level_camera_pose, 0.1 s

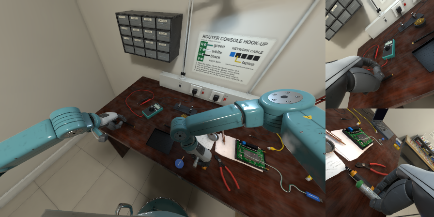R 159 526 173, 0 100 0, 87 0 -49, 11, tips 16 34 124, 21 60 127, 4 60 126. L -219 440 276, 0 100 0, -23 0 -97, 0, tips 33 -78 95, 29 -110 121, 5 -40 64. Base. Head 3 47. Camera 1343, 0 73 69, 100 0 0
R540631293500600500587500451011t500500500i500500500m500500500 L445610319500600500477500403000t500500500i500500500m500500500 B500500500 E500500

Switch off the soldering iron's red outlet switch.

R540631293500600499587500451000t501516495i499491497m500495498 Lt501500500 E499500
